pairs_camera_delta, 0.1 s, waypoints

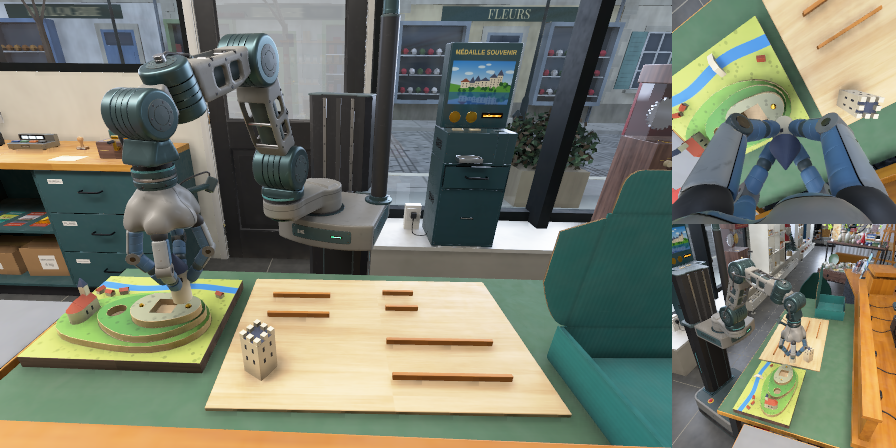R -271 85 569, 0 91 42, 23 40 -88, 25, tips 0 -20 157, 22 0 157, 0 23 157, -22 0 157. Base. Camera 476, 1 -91 -42

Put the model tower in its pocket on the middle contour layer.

position x=-32 y=-2 z=+4 rotation rx=+0.1 ry=-1.8 rz=-0.6 grip=-14 thumb thumb_x=+0 thumb_y=+23 thumb_z=-14 index index_x=-35 index_y=+0 index_z=-24 middle middle_x=+0 middle_y=-35 middle_z=-22 ring ring_x=+35 ring_y=+0 ring_z=-24 | base forward=+0 left=+0 turn_left=+0.0
